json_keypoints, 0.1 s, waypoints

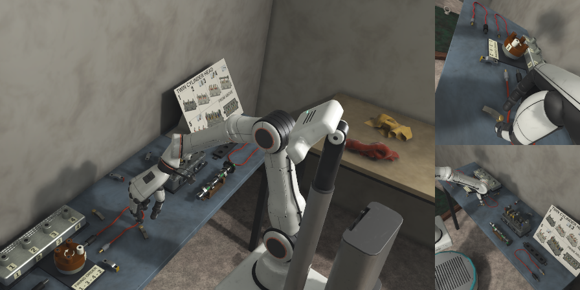R 539 131 909, 0 0 -100, 35 94 0, 12, tips 21 42 177, 22 90 178, 9 62 106, -14 57 93, -30 55 85. Base. Camera -359 993 2146, 47 -66 -59, -77 -64 9
{"arm": {"points": [538.1, 131.3, 1029.1, 532.9, 115.9, 909.1, 544.1, 146.0, 909.1], "thumb": [21.3, 42.4, 177.1], "index": [21.9, 90.0, 178.5], "middle": [9.0, 61.5, 105.7], "ring": [-13.7, 57.2, 93.5], "little": [-29.8, 55.3, 84.7]}, "base": [0.0, 0.0, 0.000]}

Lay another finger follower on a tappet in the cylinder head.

{"arm": {"points": [536.0, 144.7, 1008.5, 530.8, 129.4, 888.5, 541.9, 159.2, 888.4], "thumb": [21.4, 42.6, 177.0], "index": [21.5, 89.7, 178.2], "middle": [9.0, 62.2, 105.9], "ring": [-13.7, 57.2, 93.6], "little": [-30.2, 55.3, 84.8]}, "base": [0.2, 0.3, 0.000]}
